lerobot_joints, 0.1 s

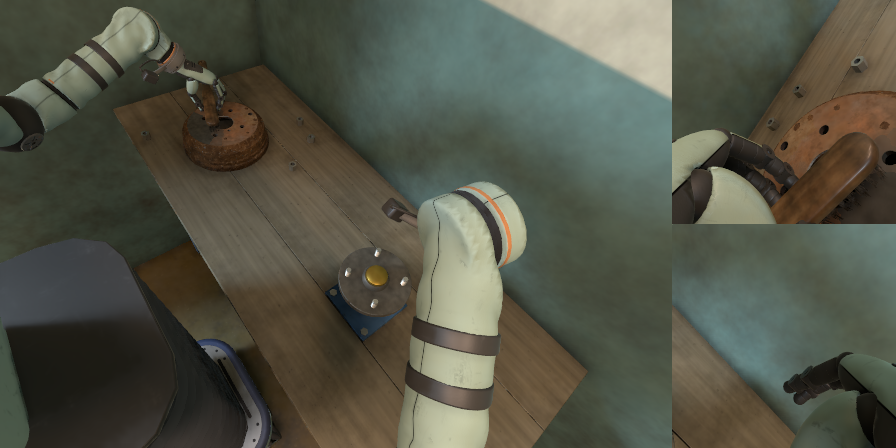R joints 41 35 -22 105 64 -111 73, 539 -203 224, 0 0 -100, 100 0 0, 81, tips 13 -10 103, 18 89 104, 3 90 105. L joints 13 35 21 85 78 -90 -9, 463 463 97, 0 -1 -100, -94 33 0, 23, tips 16 -22 104, 21 -57 105, 2 -58 105. Torso joints 298. Base. Camera 234 -257 632, 41 40 -82, 78 -61 10
{"right_j1.pos": 40.6, "right_j2.pos": 34.9, "right_j3.pos": -21.6, "right_j4.pos": 105.4, "right_j5.pos": 63.7, "right_j6.pos": -111.3, "right_j7.pos": 73.3, "right_grip.pos": 100, "right_thumb_x.pos": 12.6, "right_thumb_y.pos": -10.3, "right_thumb_z.pos": 103.3, "right_index_x.pos": 17.8, "right_index_y.pos": 89.0, "right_index_z.pos": 104.3, "right_middle_x.pos": 3.4, "right_middle_y.pos": 89.6, "right_middle_z.pos": 105.3, "left_j1.pos": 12.8, "left_j2.pos": 34.7, "left_j3.pos": 20.8, "left_j4.pos": 85.4, "left_j5.pos": 78.4, "left_j6.pos": -89.6, "left_j7.pos": -9.1, "left_grip.pos": 29, "left_thumb_x.pos": 15.8, "left_thumb_y.pos": -21.6, "left_thumb_z.pos": 103.8, "left_index_x.pos": 21.3, "left_index_y.pos": -57.3, "left_index_z.pos": 105.2, "left_middle_x.pos": 1.8, "left_middle_y.pos": -58.0, "left_middle_z.pos": 105.1, "t1.pos": 297.8, "forward.pos": 0.0, "left.pos": 0.0, "turn_left.pos": 0.0}

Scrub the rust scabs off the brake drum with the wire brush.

{"right_j1.pos": 40.6, "right_j2.pos": 34.8, "right_j3.pos": -21.7, "right_j4.pos": 105.5, "right_j5.pos": 63.7, "right_j6.pos": -111.5, "right_j7.pos": 73.5, "right_grip.pos": 100, "right_thumb_x.pos": 12.6, "right_thumb_y.pos": -10.3, "right_thumb_z.pos": 103.3, "right_index_x.pos": 17.8, "right_index_y.pos": 89.0, "right_index_z.pos": 104.3, "right_middle_x.pos": 3.4, "right_middle_y.pos": 89.6, "right_middle_z.pos": 105.3, "left_j1.pos": 11.9, "left_j2.pos": 34.5, "left_j3.pos": 20.4, "left_j4.pos": 86.5, "left_j5.pos": 77.6, "left_j6.pos": -88.9, "left_j7.pos": -8.7, "left_grip.pos": 9, "left_thumb_x.pos": 19.0, "left_thumb_y.pos": -60.0, "left_thumb_z.pos": 84.0, "left_index_x.pos": 16.9, "left_index_y.pos": -31.2, "left_index_z.pos": 94.1, "left_middle_x.pos": 3.1, "left_middle_y.pos": -42.9, "left_middle_z.pos": 99.5, "t1.pos": 297.7, "forward.pos": 0.0, "left.pos": 0.0, "turn_left.pos": 0.0}
